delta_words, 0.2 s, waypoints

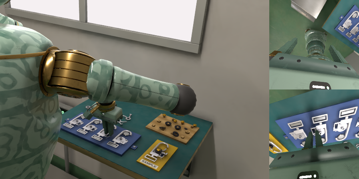R -67 594 867, 8 99 14, -86 0 51, 10. L -416 430 900, 0 100 0, 98 0 -20, 110. Camera 629, 2 42 91, 100 -6 0

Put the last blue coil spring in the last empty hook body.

R right 1 up 14 away 1 cw 1 open 1 L right 0
